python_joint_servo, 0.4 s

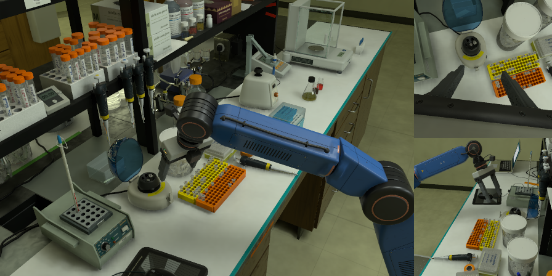R joints -23 18 55 -22 88 45, 1004 137 1074, 42 -22 -88, -43 -90 2, 90. Camera 453 866 1772, 44 -71 -55, -86 -52 -1
arm.servo_j([-0.409, 0.312, 0.961, -0.380, 1.540, 0.792])
arm.gripper.move(0.090)

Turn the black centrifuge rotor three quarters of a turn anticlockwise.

arm.servo_j([-0.419, 0.436, 0.825, -0.439, 1.515, 0.847])
